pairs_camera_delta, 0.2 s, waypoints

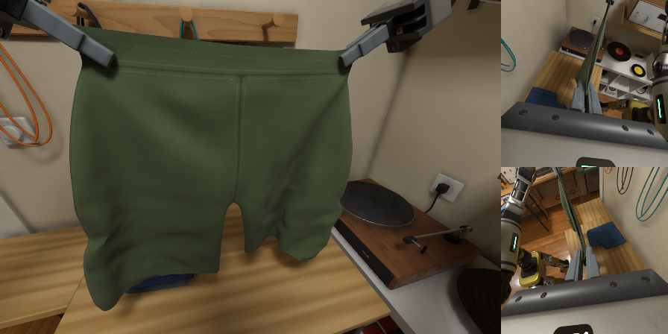R 160 -185 316, -82 55 19, -11 -47 87, 8. L -186 -141 234, 73 40 56, 38 44 -81, 4. Base. Head -14 29. Camera 1341, 0 -88 -48

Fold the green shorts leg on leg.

R: position x=+2 y=-1 z=+0 rotation rx=+0.0 ry=+0.2 rz=-0.1 grip=-3 | L: position x=-2 y=+0 z=+0 rotation rx=+0.1 ry=+0.1 rz=-0.1 grip=+1 | base forward=+0 left=+0 turn_left=-0.1
